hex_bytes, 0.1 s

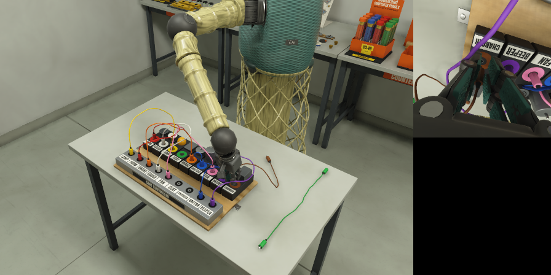R 90 927 978, 18 95 25, -76 -3 65, 14. Base. Camera 1034, -1 60 80, 100 1 0

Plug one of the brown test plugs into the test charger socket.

7F97FF801800800800FEB800800800
